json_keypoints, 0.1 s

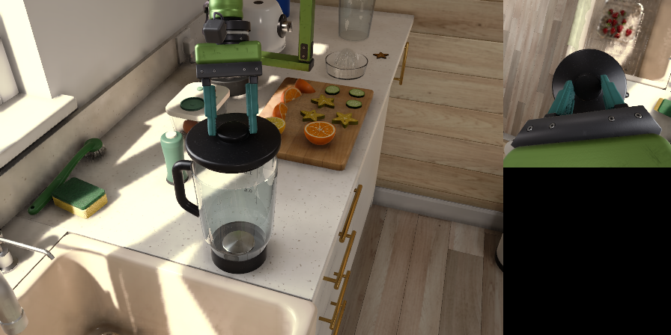R 609 280 274, 43 20 -88, 42 -91 0, 50. Camera 1209 553 689, -74 -30 -60, -36 93 -2
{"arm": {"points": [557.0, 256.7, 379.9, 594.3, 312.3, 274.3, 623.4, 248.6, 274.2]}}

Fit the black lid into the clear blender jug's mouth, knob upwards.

{"arm": {"points": [557.1, 257.3, 380.3, 596.4, 308.4, 274.8, 621.5, 253.6, 274.7]}}
